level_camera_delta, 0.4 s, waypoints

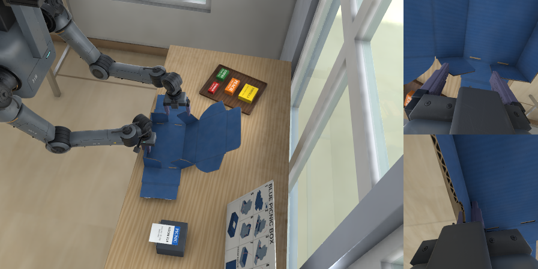R -194 1529 969, 2 100 0, 99 -2 -10, 8. L -50 1440 1131, 12 99 -2, -99 12 10, 91. Base. Camera 2324, 4 82 57, 100 -4 0

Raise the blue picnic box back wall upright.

R498506501500502500493 L467506503501497508499 B500500500
